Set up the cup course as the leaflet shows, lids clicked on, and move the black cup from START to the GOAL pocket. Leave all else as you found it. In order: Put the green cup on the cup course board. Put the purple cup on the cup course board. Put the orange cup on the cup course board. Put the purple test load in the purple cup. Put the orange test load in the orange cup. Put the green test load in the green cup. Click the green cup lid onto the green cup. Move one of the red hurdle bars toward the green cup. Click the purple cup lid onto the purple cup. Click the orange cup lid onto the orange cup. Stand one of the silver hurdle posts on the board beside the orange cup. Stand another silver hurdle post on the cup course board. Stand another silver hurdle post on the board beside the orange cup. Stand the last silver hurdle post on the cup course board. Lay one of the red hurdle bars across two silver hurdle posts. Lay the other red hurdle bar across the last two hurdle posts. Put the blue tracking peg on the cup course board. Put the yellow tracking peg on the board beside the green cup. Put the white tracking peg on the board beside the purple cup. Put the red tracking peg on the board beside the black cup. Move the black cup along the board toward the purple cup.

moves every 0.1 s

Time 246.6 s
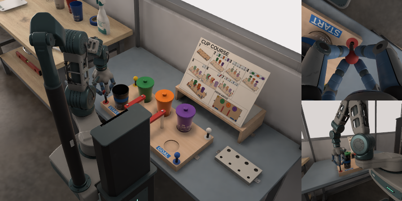C543 R437785579500600500453500588022t500480656i521500656m500520656r480500657e423673527

R500506500m501480489
R500500500m501480489r517500491
Rm501480489
Rm501480489
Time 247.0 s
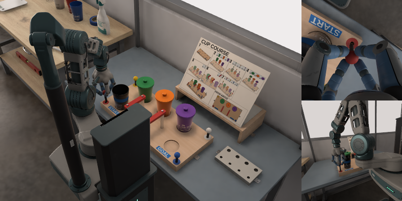C543 R437786580500600500453500588021t500480656i521500656m500520656r480500656e423673527

Rm501480489
Rm501480489
Rm501480489
R500499500m501480489
R500494500m501480489
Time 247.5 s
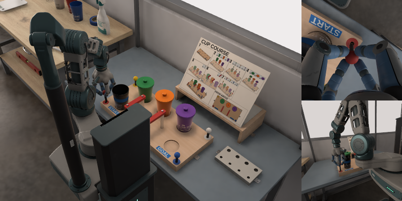C543 R437785580500600500453500588021t500480656i521500656m500520656r480500657e423673527

R500488500m501480489
R500485502m501480489
R500486504m501480489
R500492504m501480489
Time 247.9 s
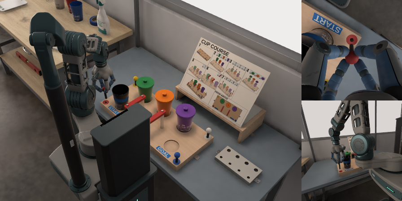C543 R437779580500600500453500588021t500480656i521500656m500520656r480500657e422672524

Rm501480489
Rm501480489
Rm501480489
Rm501480489
R500501499m501480489
R500503498m501480489
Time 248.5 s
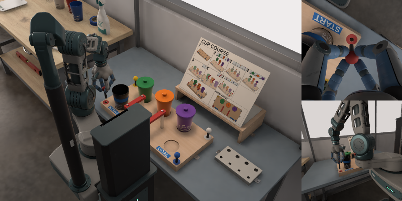C543 R437780580500600500453500588021t500480656i521500656m500520656r480500657e423672524

R500504498i482499491m501480489r517499491
R499505498i482499491m502480489r517499491
R499505497i482499491m502480489r517499491
R499505497i482499491m502480489r517499491
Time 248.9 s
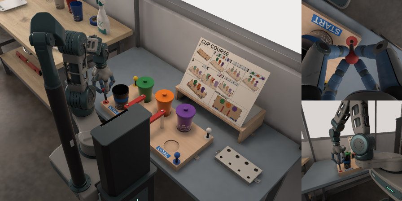C543 R437782579500600500453500588021t500480656i521500656m500520656r480500657e423672524

R499505497i482499491m502480489r517499491
R499505497i482499491m502480489r517499491
R499505497i482499491m502480489r517499491
R499505498i482499491m502480489r517499491
